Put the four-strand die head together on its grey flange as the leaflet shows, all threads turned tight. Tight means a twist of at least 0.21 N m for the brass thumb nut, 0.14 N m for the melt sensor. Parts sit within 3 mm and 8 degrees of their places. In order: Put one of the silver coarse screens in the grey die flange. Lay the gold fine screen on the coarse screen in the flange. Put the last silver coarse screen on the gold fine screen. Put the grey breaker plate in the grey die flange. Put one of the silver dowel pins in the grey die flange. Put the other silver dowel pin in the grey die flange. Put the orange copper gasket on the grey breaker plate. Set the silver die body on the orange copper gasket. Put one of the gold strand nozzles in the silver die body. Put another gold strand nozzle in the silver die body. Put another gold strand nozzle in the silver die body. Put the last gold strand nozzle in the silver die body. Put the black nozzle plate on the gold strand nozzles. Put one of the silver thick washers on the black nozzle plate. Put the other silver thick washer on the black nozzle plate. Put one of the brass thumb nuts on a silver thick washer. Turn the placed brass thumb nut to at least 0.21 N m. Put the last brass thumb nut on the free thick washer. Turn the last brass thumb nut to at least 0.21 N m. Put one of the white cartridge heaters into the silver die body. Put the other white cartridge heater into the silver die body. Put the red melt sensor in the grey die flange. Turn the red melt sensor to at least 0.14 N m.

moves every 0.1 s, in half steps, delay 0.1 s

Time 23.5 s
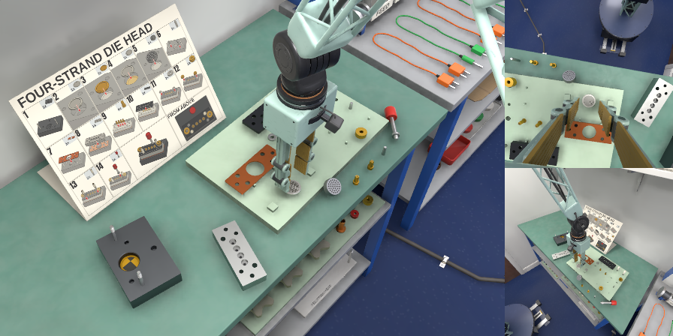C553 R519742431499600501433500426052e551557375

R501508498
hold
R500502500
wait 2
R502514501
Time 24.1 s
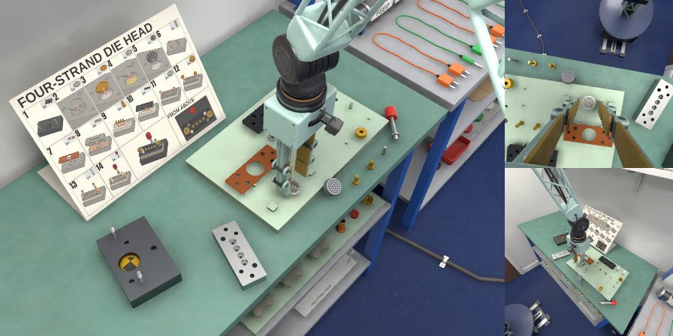C553 R520743431500600500433500426052e550558376

R502528501
R500532500
R500522500
R500512500
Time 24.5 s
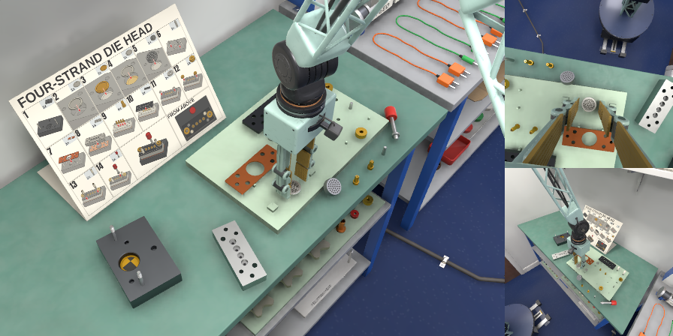C553 R520748431500600500433500426052e549561378

R500508500
hold
hold
R500502500500500500460
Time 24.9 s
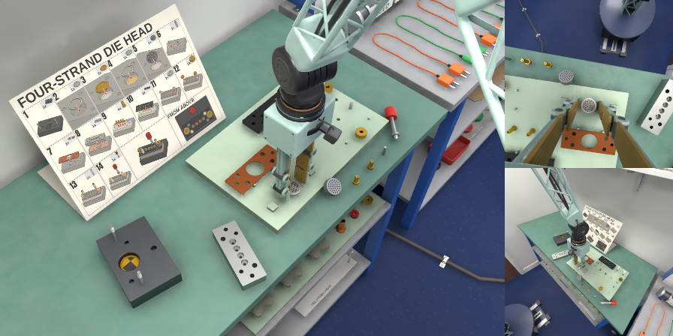C553 R520749431500600500433500426052e548563379

R500502500500500500460
R500500500500500500460
hold
R500500500500500500460
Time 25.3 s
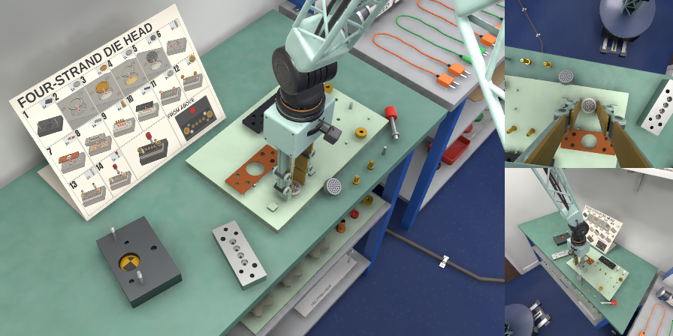C553 R520750431500600500433500426039e548563379

R500500500500500500490
R500500500500500500490
R500500500500500500490
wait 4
R496484498
R490468493
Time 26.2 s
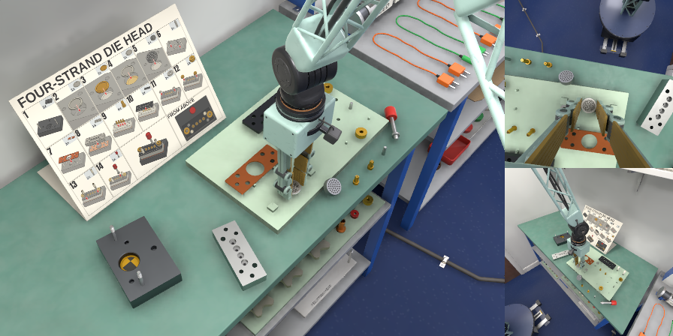C553 R520750431500600500433500426038e548563379

R467462480
R440472468
R415486454
R403494447
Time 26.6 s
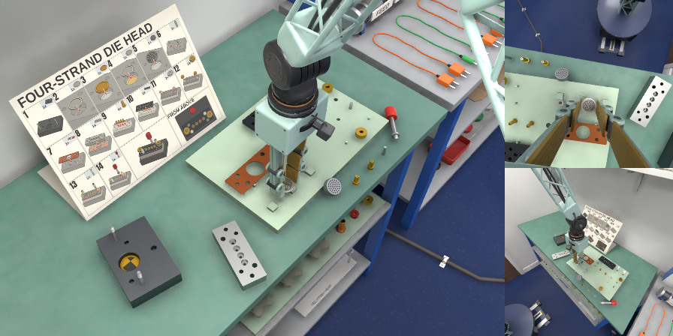C553 R514743427500600500433500426038e546558374

R398496444
R396496443
R396496443
R399498442
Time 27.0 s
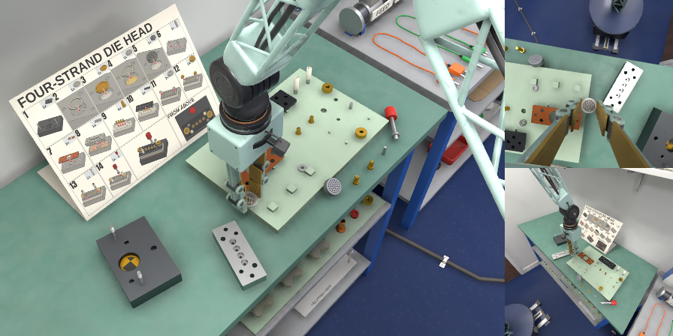C553 R493742416502600501433502426038e533559365

R398498444
R396498443
R396498443
R397496442
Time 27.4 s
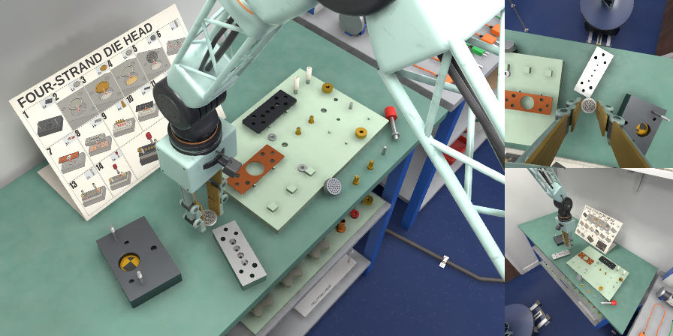C553 R472742405502600501433502426038e520561356

R396496443
R398498444
R404502449
R417504455
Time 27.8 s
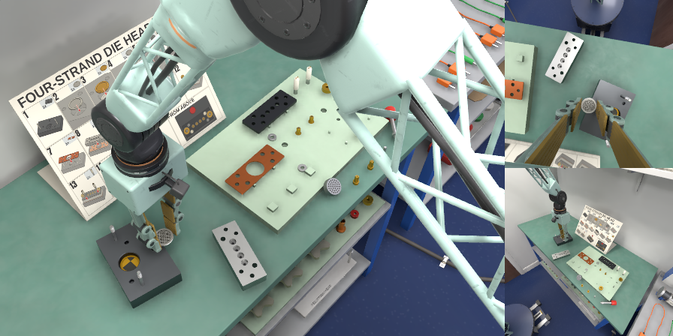C553 R451741393502600501433502426038e509565347

R440510468
R462516478
R480518491
R493512497
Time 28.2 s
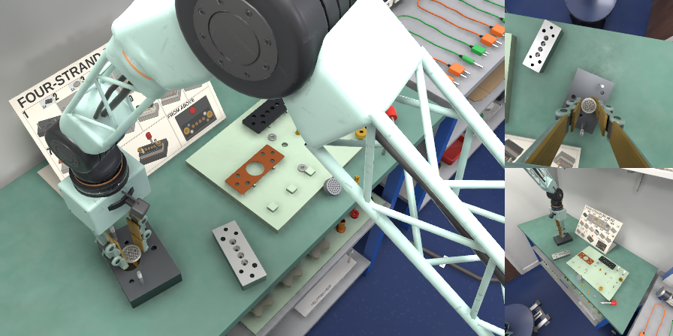C553 R438743385502600501433501426038e501569342

R500508500
R500506500
R500504500
hold
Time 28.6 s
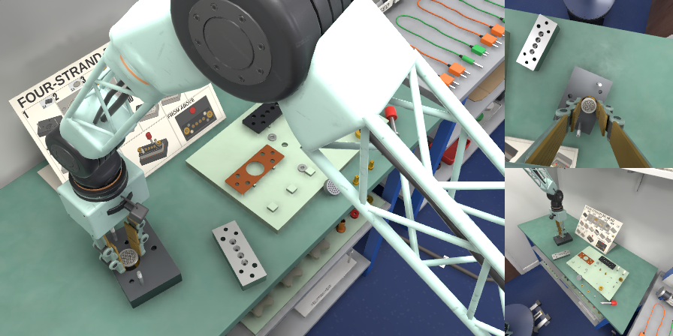C553 R437745385500600500433500425038e500570343

hold
R500506500
R500512500
R500514500
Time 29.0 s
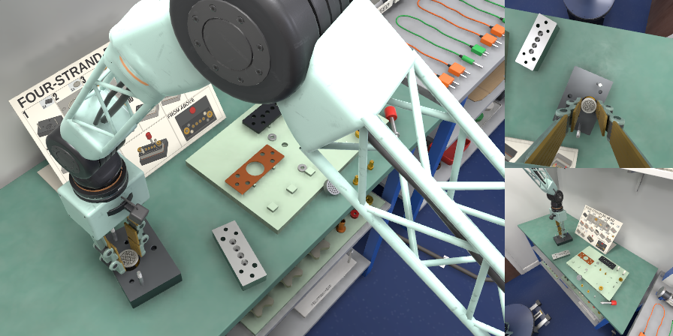C553 R437746385500600500433500426038e500570343

R500508500
R500504500
hold
hold
R500500500500500500510
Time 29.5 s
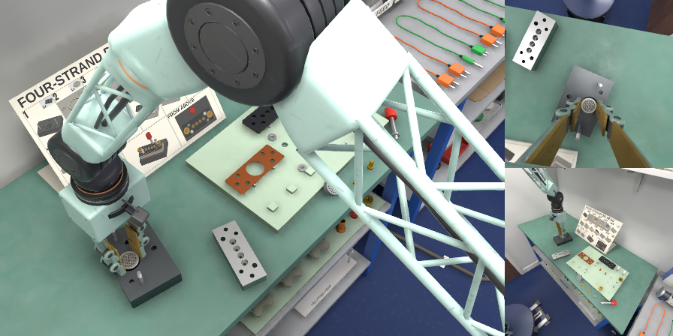C553 R437747385500600500433500426038e499572343

hold
hold
hold
hold
hold
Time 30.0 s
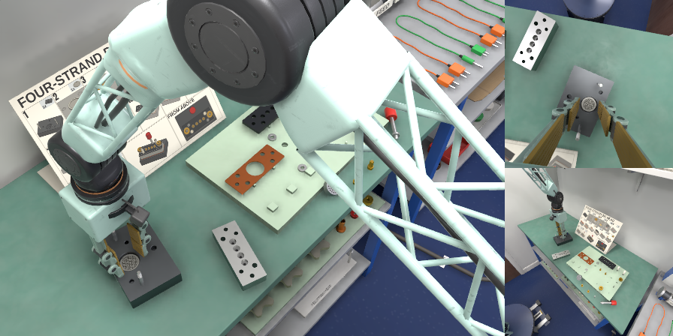C553 R437747385500600500433500426049e499572343

R504480500
R510458502
R534446513504498502500
R559454525508496502500
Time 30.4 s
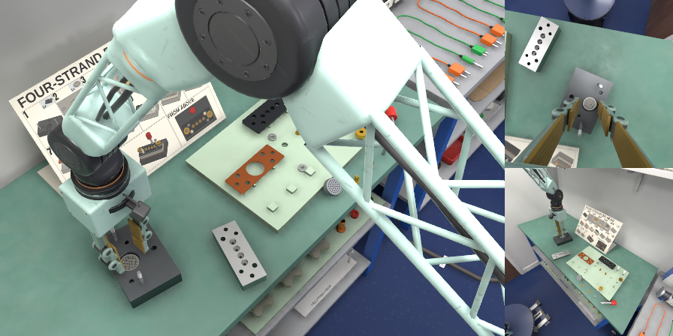C553 R438742385500600501433500425049e501569342

R590470535512494503500
R603484539514492502503
R611496542514492502500
R611502542512494503500
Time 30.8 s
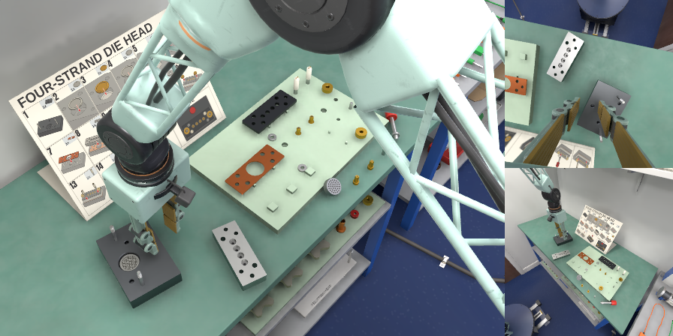C553 R456736392496600509437505423049e513558342

R612504543512494503500
R612504543511494505500
R609502541511496505500
R607504540508498506500
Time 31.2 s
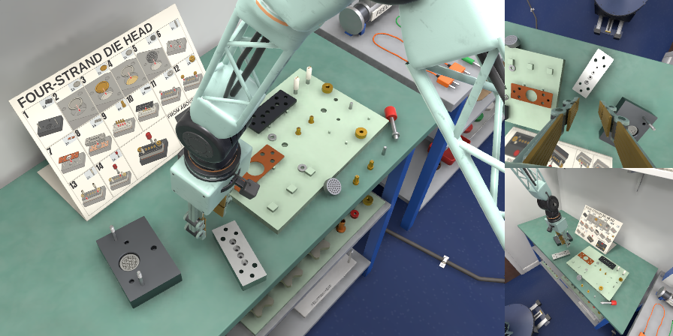C553 R479737401490598516440507420052e526551348

R582504531506498505500
R562502524505500503500
R545500521504500502500
R545498523504500502500
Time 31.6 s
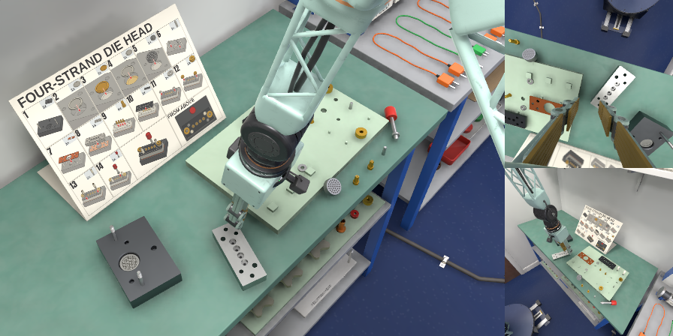C553 R495738407485597521441508420052e537548354

R542498519
R528500511501500503500
R516498508
R514498509
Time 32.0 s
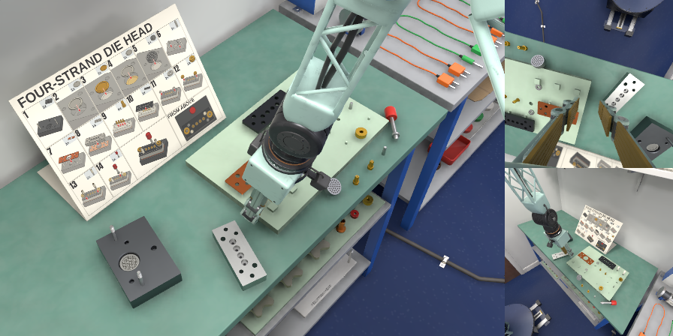C553 R503738410483596522441508420052e542547357

R514498509502502501500
R514500509
R516500508
R515500507502500501500
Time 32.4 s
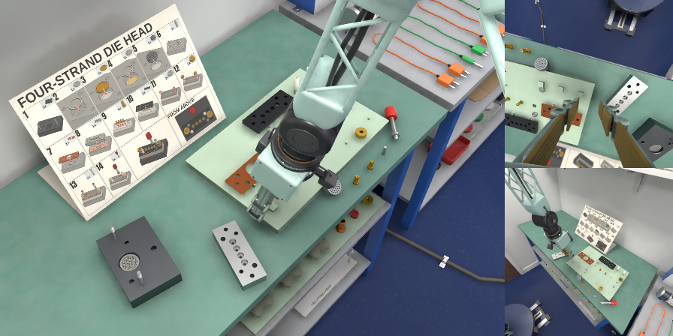C553 R506738411482596522440507420052e545547359

R515500507
R513498506502502501500
R513498506
R515500507502500501500
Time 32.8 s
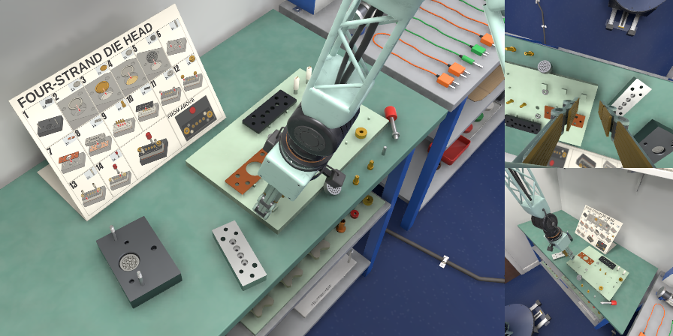C553 R508738412481595523440508420052e547546360

R515502505
R515500505501500503500
R515498507
R515500507501500503500
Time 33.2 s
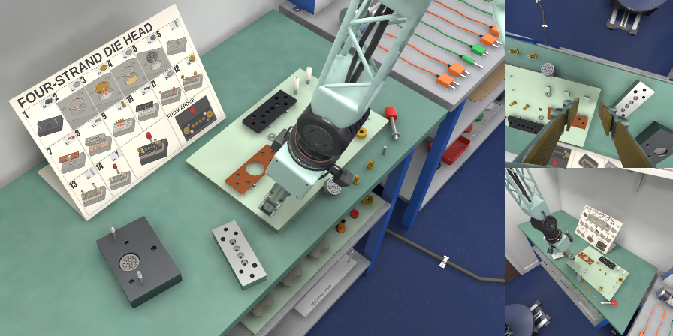C553 R512738413480595524440507420052e549546361

R534502513502502505500
R571502528504504511500
R601502540506506516500
R608506539506506516500
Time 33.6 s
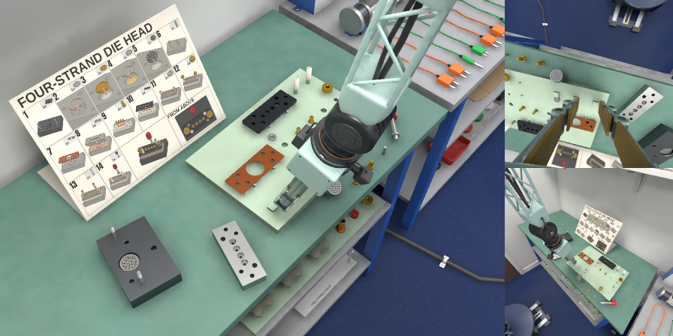C553 R522738418476593526438506422052e555546365

R604506537506506516500
R597508538506506516500
R582512533507506514500
R556518521505506509500
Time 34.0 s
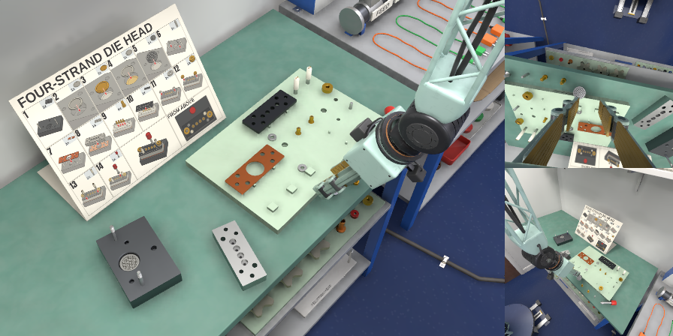C553 R542740425466589531435501424052e575548376

R534518513
R516516508500502500500
R505512503
R502508501
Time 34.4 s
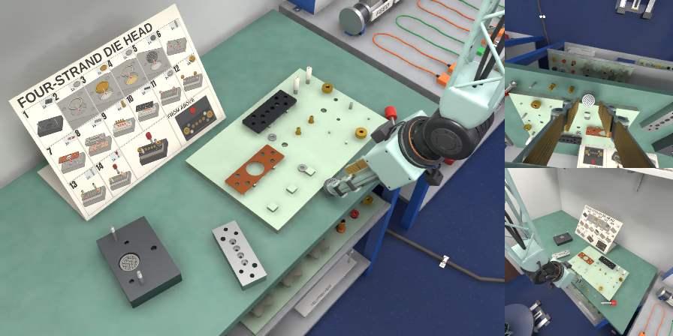C553 R549743428463587533433500425052e583553383

R500504500
hold
hold
hold
R495514506
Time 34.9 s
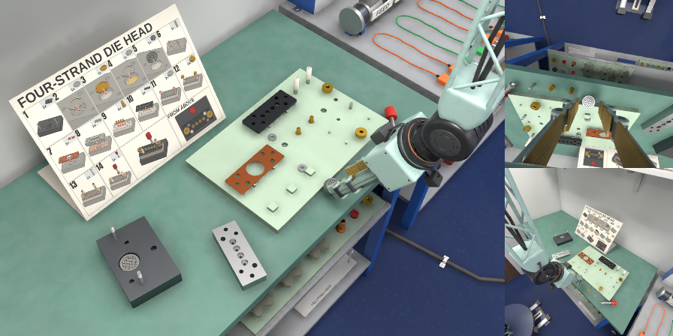C553 R549744428464587533433500426052e583553384

R488528512
R484536515
R486532511
R490522508
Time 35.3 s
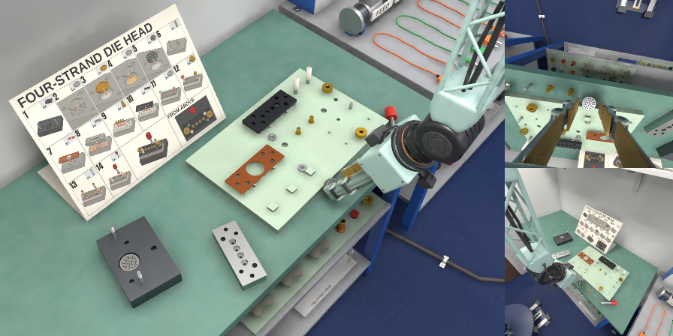C553 R547749430464587533433500426052e581558387

R493516506
R497508503
R498504504
R499502502
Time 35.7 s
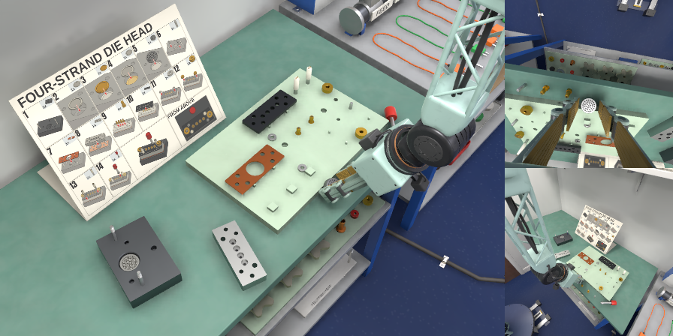C553 R545752431464587533433500426052e579561390

hold
R501500498500500500460
R500500500500500500460
R500500500500500500460
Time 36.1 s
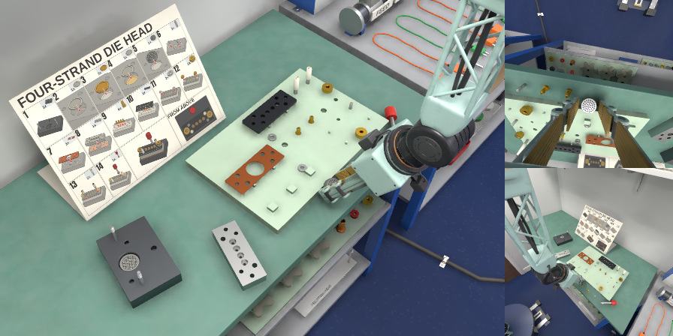C553 R545753431464587533433500426049e579562390

R500500500500500500460
R500500500500500500490
R500500500500500500490
R500500500500500500490
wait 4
R498480499
R491458496
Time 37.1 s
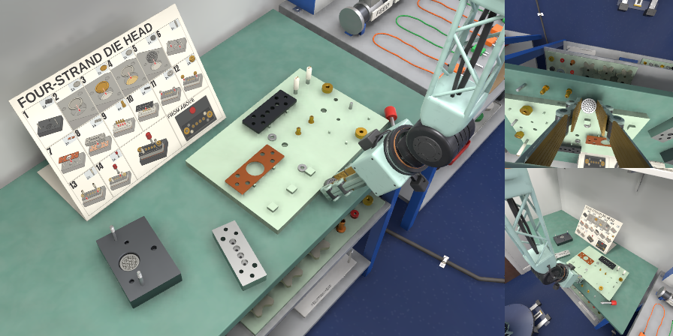C553 R545753431464587533433500426038e579562390

R467444485500498496500
R439448474498496490500
R413462464498494486500
R398474458498492486500
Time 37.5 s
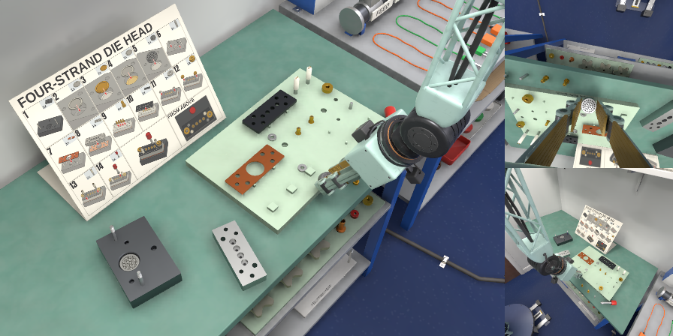C553 R539743428465588532434502425038e574553381

R391488454496492485500
R391492454493494486500
R393496455492494488500
R393496455492496488500
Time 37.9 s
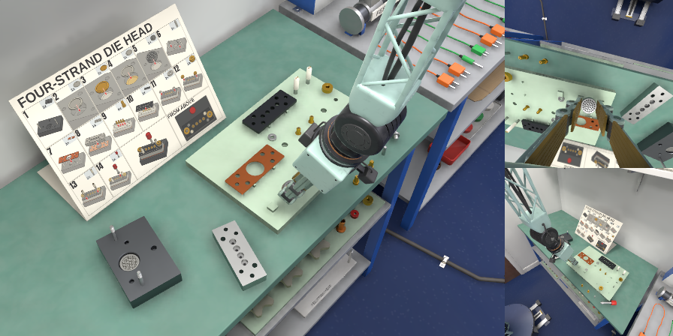C553 R518740419475593528438507422038e555548367

R392496452492498490500
R392496452492500490500
R394498453492500490500
R392502448491500491500
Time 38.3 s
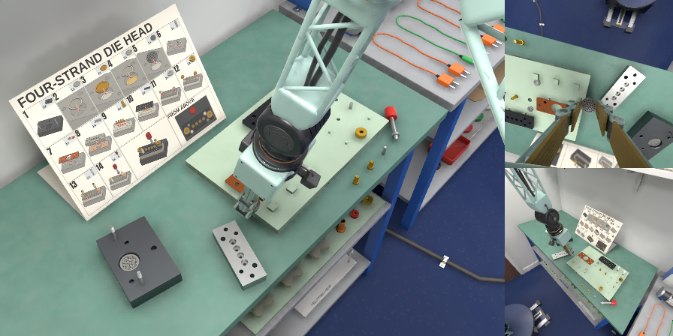C553 R495738411484596522439508421038e539548356

R390496452492502494500
R392496452489504495500
R392498452489504495500
R391498454487506494500
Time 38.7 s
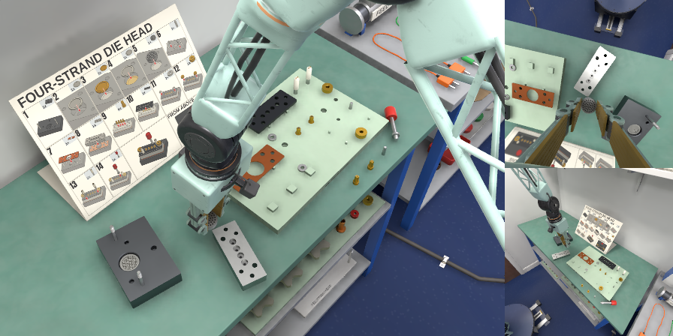C553 R473738401491598516438508422038e524552348

R391494454486506496500
R393496455485506495500
R400504458486506498500
R413512464486506498500
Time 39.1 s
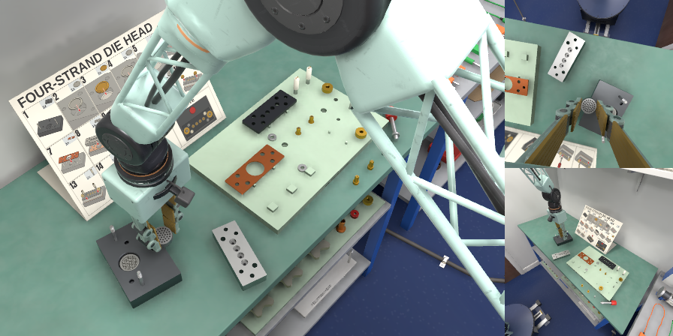C553 R451737391499600507435505424038e511559342

R438520476
R462522487494502504500
R483520494
R496514500
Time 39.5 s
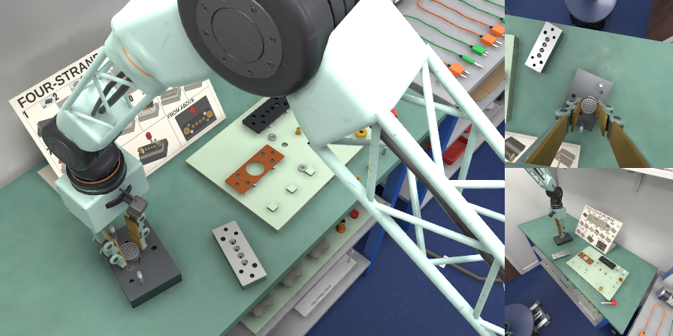C553 R437740385502600501433502426038e502568341

R501510503
hold
R500502500
hold
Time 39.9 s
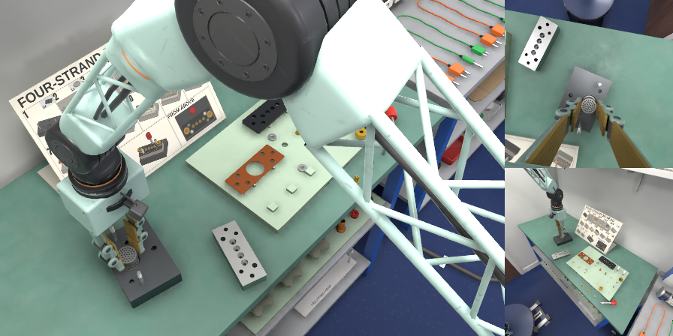C553 R437743385500600500433500426038e501569342

hold
hold
R500510500
R500518500
R500520500
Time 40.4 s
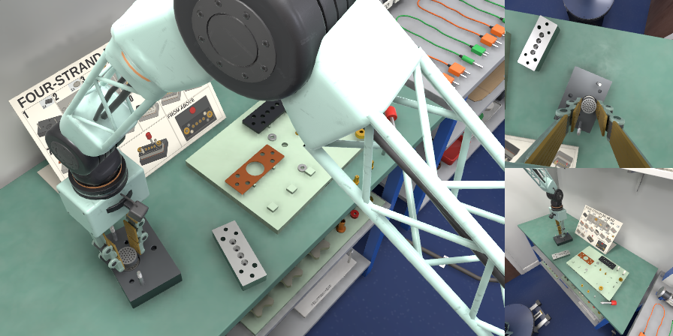C553 R436744385500600500433500426038e501569342

R500514500
R500510500
R502508501
R500504500
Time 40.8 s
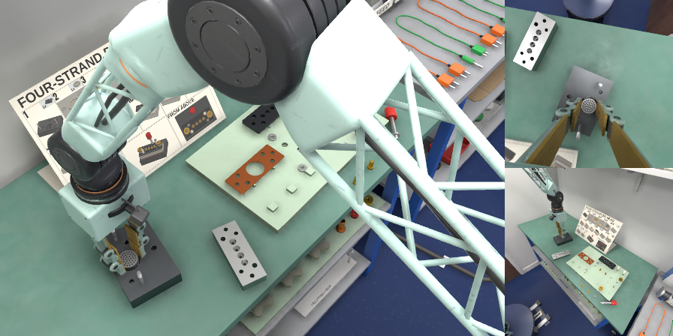C553 R436747385500600500433500426038e499571343

hold
hold
R500502500500500500510
hold
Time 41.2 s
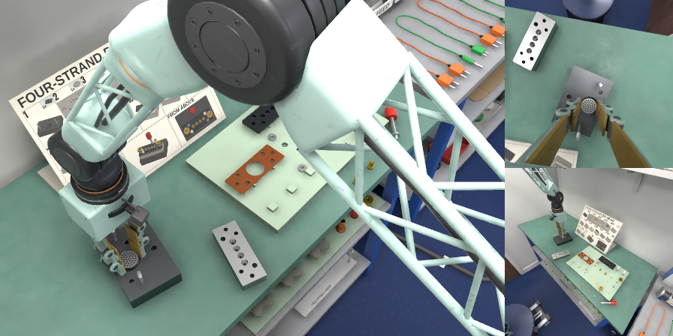C553 R437747385500600500433500426038e499572343

hold
hold
hold
hold
R500480500
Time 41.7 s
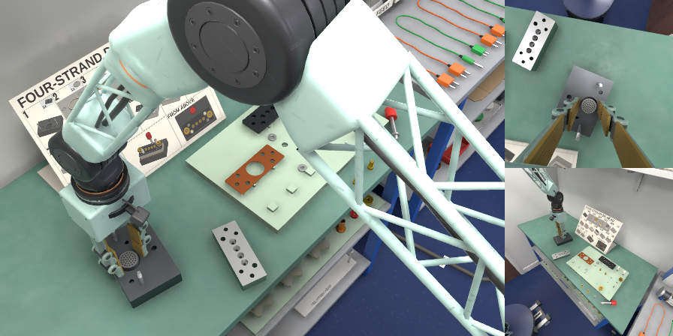C553 R437747385500600500433500426049e499572343

R504462502
R521456512
R541468526
R566480544500498500500
